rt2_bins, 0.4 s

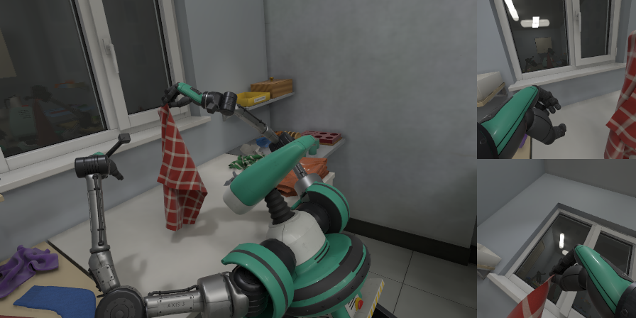R 613 16 1293, 81 42 -41, 37 19 91, 0, tips 12 44 124, 21 50 125, 5 52 126, -13 47 122, -28 49 110. L 624 242 1121, 32 -58 -75, -92 0 -40, 30, tips 15 -24 124, 21 -69 125, 4 -70 125, -13 -69 122, -27 -71 110. Base. Camera -220 649 1442, 60 -72 -35, -79 -61 -9

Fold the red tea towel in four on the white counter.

0 128 128 128 128 128 128 255 128 128 128 128 128 128 128 128 128 128 128 128 128 128 128 131 104 101 92 162 134 164 128 130 128 128 127 128 128 126 128 128 126 128 128 126 128 128 128 128
